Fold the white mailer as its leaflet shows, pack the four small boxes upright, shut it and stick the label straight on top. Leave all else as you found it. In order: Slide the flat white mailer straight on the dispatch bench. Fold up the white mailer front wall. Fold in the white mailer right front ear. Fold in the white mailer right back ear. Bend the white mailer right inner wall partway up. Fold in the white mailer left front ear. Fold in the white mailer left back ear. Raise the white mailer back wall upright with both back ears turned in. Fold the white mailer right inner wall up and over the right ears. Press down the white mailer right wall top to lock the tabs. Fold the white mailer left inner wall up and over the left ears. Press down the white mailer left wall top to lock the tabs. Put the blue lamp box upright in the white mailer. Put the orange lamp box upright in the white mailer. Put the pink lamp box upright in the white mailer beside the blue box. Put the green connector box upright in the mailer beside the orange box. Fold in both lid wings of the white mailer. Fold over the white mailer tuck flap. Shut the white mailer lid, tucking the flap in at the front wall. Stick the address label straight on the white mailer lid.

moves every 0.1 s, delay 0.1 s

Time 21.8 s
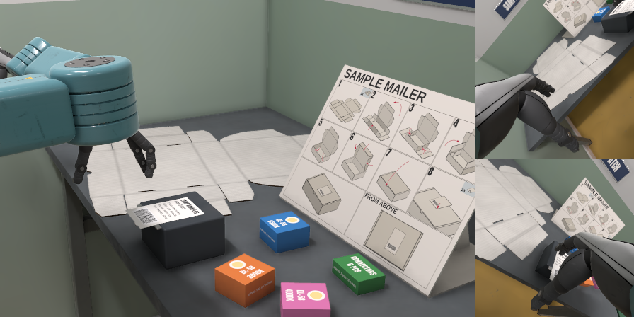C520 R451598497500600500593500536096t515488623i521606624m504606625e464546425 L388591567500600500407500464096t515512623i521394624m504394625e310588551

hold
R500497500e499494500 L500497500
R499491500e496483499 L499491500e501495500
R499483500e493472497 L499483500e502488501
R499476500500500499500e491466496 L499477499500500499500e501481502
R500472499e491465496 L500473499e501477505
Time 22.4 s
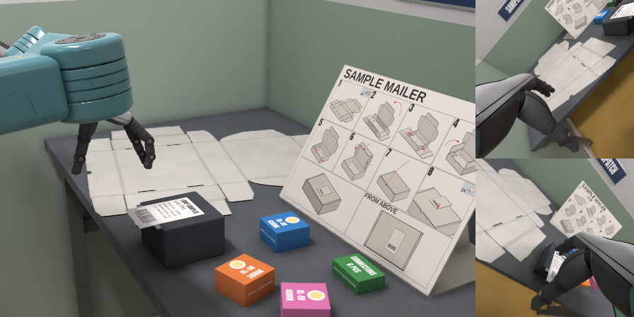C520 R450592497500600500593500536096t515488623i521606624m504606625e462539424 L388585567500600500407500464096t515512623i521394624m504394625e311585551

R500474500e492468496 L500474500e502477505
R500478500e492472496 L500478500e501479503
R500479500e493474496 L500479500e500479502
R500479500e493474496 L500479500e500479502
R500480500e493475497 L500480500e500479502
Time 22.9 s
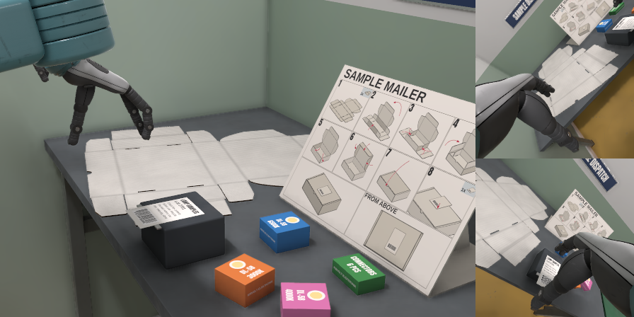C520 R450579497501600500593499536096t515488623i521606624m504606625e458522422 L388572567501600500407501464096t515512623i521394624m504394625e311573553

R501483500e494477497 L500482500e500481501
R501484500e494479497 L501483501e501482501
R500486500500500501500e494480498 L501486501500500501500e501484499
R500492500e495484499 L501492500e500488497
Le500496497
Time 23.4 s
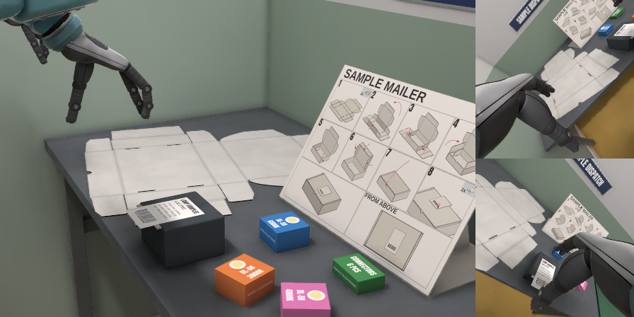C520 R451571497500600500593500536096t515488623i521606624m504606625e454510421 L388564567500600500407500464096t515512623i521394624m504394625e312563554

R500501501
hold
hold
hold
hold
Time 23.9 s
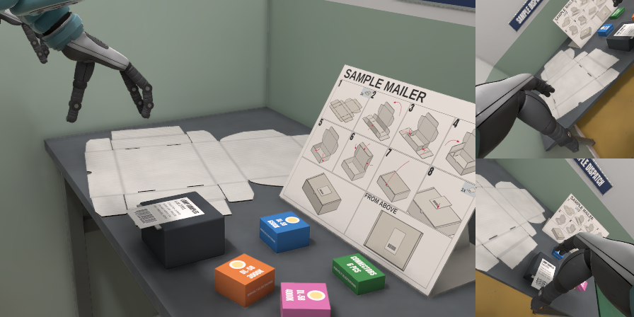C520 R451571497500600500593500536096t515488623i521606624m504606625e453509421 L388564567500600500407500464096t515512623i521394624m504394625e312562553

R498502501501501503500
R492505502503502507500e502502497
R486507504505503512500e502504498
R480509507507505517500e503505496
R475510510509507522500e504509495
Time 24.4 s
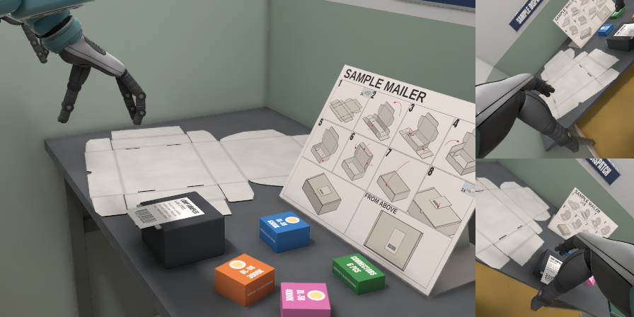C520 R446573499487599505594511533096t515488623i521606624m504606625e454510421 L388563567500600500407500464096t515512623i521394624m504394625e312563553

R469509512511509528500e505510493
R464505514512512533500e505512493
R461499517513516538500e505515493
R461491520514520542500e506517490
R465482522514524547500e506517489
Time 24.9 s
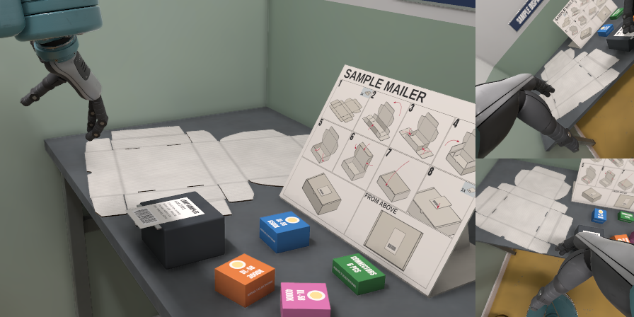C520 R426575508439573533579558520096t515488623i521606624m504606625e456515418 L388563567500600500407500464096t515512623i521394624m504394625e312562553

R471472525513527551500e505518489
R483462527511530555500e505520488
R498455528510533559500e504521488
R517452527509536563500e504522486
R536453523508538565500e503522486
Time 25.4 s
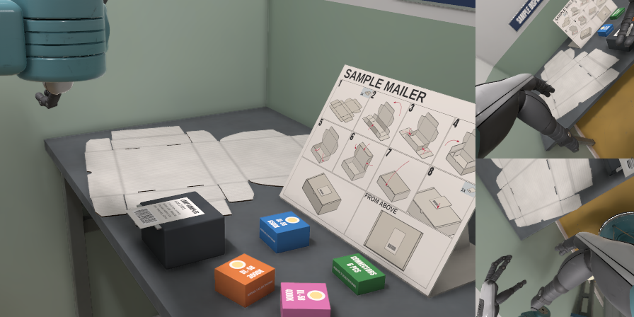C520 R417553523439492579502599512096t515488623i521606624m504606625e459525412 L388563567500600500407500464096t515512623i521394624m504394625e312562553

R554459517507538567500e502523485
R571468510506539569500
R583483500506539571500
R590499489507539571500
R590515478508539570500
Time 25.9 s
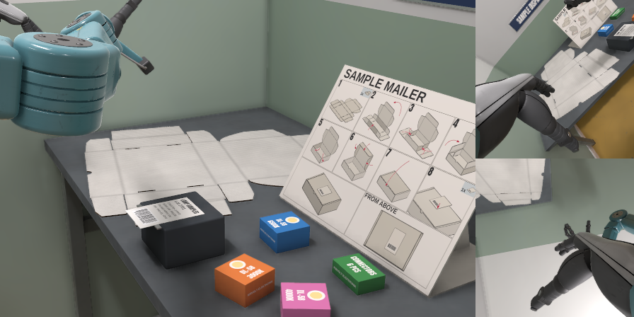C520 R455536529542467585424538552096t515488623i521606624m504606625e460536405 L388563567500600500407500464096t515512623i521394624m504394625e312562553

R585528467508540568500e499516486
R575540458509540565500e500512486
R562547452510540562500e499512487
R549552448511540558500e498512488
R535550447510540553500e498510489
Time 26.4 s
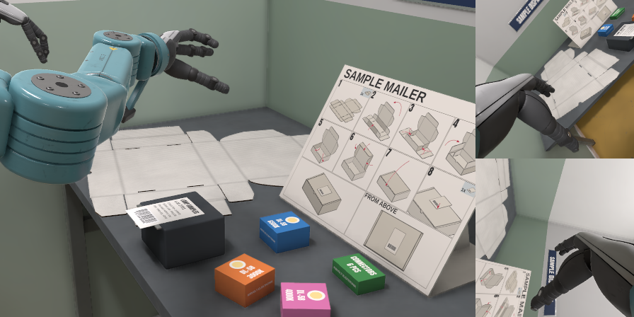C520 R497558507582546532488459590096t515488623i521606624m504606625e459545398 L388563567500600500407500464096t515512623i521394624m504394625e312563553

R523547447509539547500e498508489
R512543449508538542500e499507490
R504537452507536537500e499505491
R497531457505533533500e499504492
R493523462504530528500e499502493
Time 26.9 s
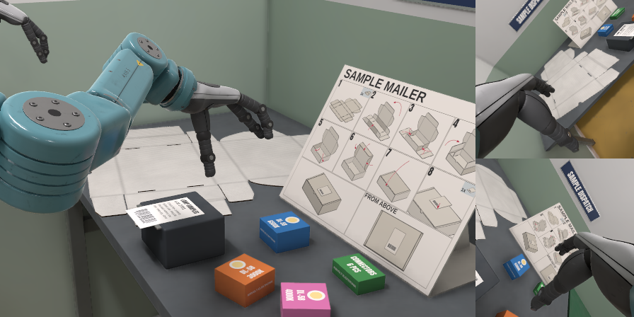C520 R503583479533595501575473560096t515488623i521606624m504606625e458549391 L388563567500600500407500464096t515512623i521394624m504394625e312563553

R491519468502527523500e499502494
R490515473501522519500e500502496
R491511478500518515500e500502496
R493507483500514511500e500501497
R495504489500509508500
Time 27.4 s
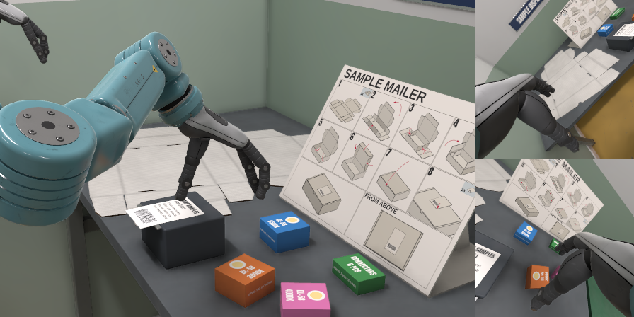C520 R497592464496600498597505522096t515488623i521606624m504606625e458551388 L388563567500600500407500464096t515512623i521394624m504394625e312563553

R497502494499505504500
R499501498499502502500
hold
hold
hold
